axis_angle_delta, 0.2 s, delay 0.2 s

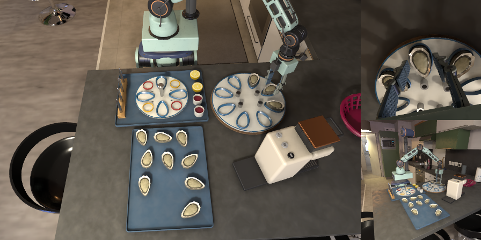R 304 502 58, 0 0 -100, 92 39 0, 56. Base. Camera 1064 61 973, -54 1 -84, 3 100 -1

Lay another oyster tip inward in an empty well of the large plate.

position: 5.3 -4.5 3.5; rotation: 0.39 0.09 -0.92 12.1; gripper: 9.4
